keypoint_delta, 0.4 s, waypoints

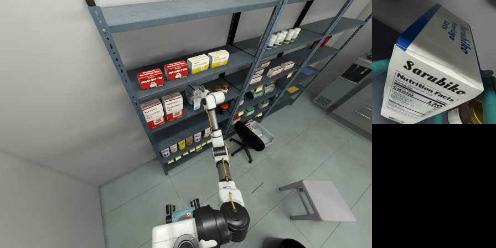R 75 677 855, -44 47 77, 87 0 49, 57, tips 0 -61 198, 16 17 197, -12 17 197. Base. Head -10 52. Camera 1931, 0 79 61, 100 0 0

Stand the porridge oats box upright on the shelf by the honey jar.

R500500500495500496505500502t500497500i504501500m497502500 B500500500 E500500
